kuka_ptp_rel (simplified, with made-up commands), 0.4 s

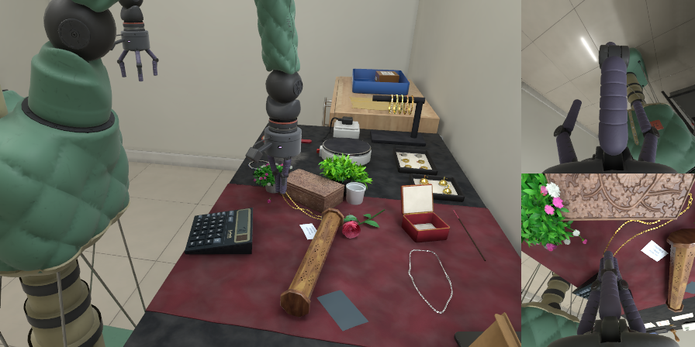R joints 66 14 29 108 -40 12 -28, 192 -529 63, 0 0 -100, 0 -100 0, 2. L joints -20 41 10 88 -25 50 38, 544 -2 234, 0 0 -100, 0 -100 0, 102. Torso joints 267. Camera -617 -648 477, 89 19 -42, 21 -98 0

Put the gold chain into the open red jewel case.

R: PTP_REL {A1 -0.35, A2 -1.85, A3 -2.70, A4 2.59, A5 4.02, A6 1.74, A7 -3.84}
R: GRIP(0.0)
L: PTP_REL {A1 -0.03, A2 0.06, A3 -0.01, A4 -0.06, A5 0.00, A6 0.04, A7 0.02}
